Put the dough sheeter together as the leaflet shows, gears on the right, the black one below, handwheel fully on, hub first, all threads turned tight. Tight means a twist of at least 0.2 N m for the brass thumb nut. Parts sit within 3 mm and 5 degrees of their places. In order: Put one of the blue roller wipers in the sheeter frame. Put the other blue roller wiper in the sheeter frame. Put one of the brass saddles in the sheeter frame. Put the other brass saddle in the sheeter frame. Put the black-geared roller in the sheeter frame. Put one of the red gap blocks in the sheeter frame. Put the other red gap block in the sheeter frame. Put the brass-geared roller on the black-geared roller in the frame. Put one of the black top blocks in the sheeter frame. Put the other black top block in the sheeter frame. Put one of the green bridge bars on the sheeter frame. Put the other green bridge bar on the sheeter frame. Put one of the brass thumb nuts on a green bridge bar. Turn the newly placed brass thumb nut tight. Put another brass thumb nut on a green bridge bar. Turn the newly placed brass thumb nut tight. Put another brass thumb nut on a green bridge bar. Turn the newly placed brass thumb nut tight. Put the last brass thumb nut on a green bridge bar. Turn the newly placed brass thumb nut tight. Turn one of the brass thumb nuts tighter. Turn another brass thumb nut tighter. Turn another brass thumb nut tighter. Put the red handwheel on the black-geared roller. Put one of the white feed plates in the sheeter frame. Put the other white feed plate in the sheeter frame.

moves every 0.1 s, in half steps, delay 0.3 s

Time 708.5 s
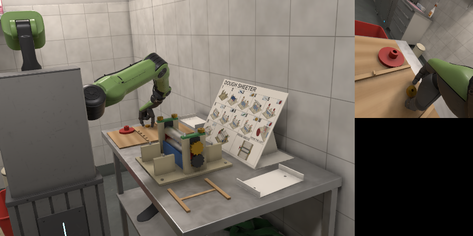C516 R453625660500600500413500549026t515519625i516575626m506543574r490540566e474540589

Rt500502500i500496500
Rt500500499i500498500
Rt500506499i500492499m500500499r500500499
Rt500502500i500496500m500500501r501500500
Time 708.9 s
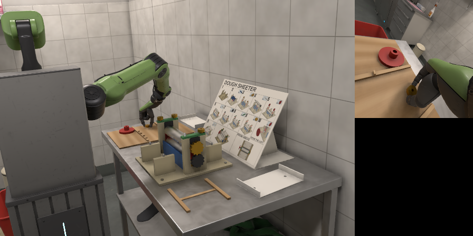C516 R453625660500600500413500549013t515527624i516567625m506543574r490540566e474540589

Rt500499501
Rt501504499i501494498m500501500
Rt501510497i501489496m500500497r499500497
Rt501513496i501488496
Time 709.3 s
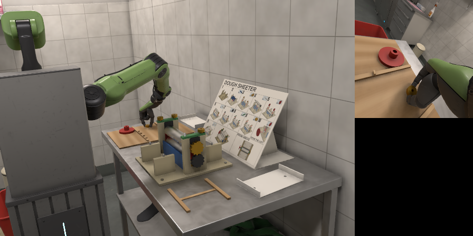C516 R453625660500600500413500549012t515527624i515565626m506543574r491540566e474540589

Rt501514496i502488496m500500497
Ri502488496m500500497r500500497
Ri502487496m500500497
Rm500500497r500500497
